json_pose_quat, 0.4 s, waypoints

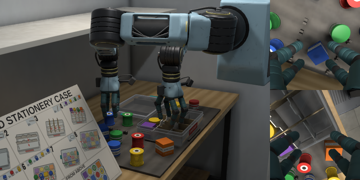R 288 72 105, 0 -1 -100, -91 40 0, 51, tips 19 -34 131, 19 33 131, -19 33 131, -19 -33 131. L 492 144 110, -1 -1 -100, -51 86 0, 39, tips 19 28 131, 19 -28 131, -19 -27 131, -19 28 131. Base. Camera -291 1129 580, 54 -79 -30, -83 -56 -1
{"right": {"position": [0.288, 0.072, 0.105], "rotation": [0.004, 0.546, -0.838, 0.003], "gripper": 0.051, "thumb": [0.019, -0.034, 0.131], "index": [0.019, 0.033, 0.131], "middle": [-0.019, 0.033, 0.131], "ring": [-0.019, -0.033, 0.131]}, "left": {"position": [0.492, 0.144, 0.110], "rotation": [0.004, 0.262, -0.965, 0.003], "gripper": 0.039, "thumb": [0.019, 0.028, 0.131], "index": [0.019, -0.028, 0.131], "middle": [-0.019, -0.027, 0.131], "ring": [-0.019, 0.028, 0.131]}, "base": [0.000, 0.000, 0.000]}

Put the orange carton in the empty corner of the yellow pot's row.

{"right": {"position": [0.266, 0.150, 0.097], "rotation": [-0.001, 0.546, -0.838, -0.001], "thumb": [0.019, -0.033, 0.131]}, "left": {"position": [0.497, 0.150, 0.110], "rotation": [0.000, 0.271, -0.963, 0.001], "gripper": 0.040, "index": [0.019, -0.027, 0.131]}}
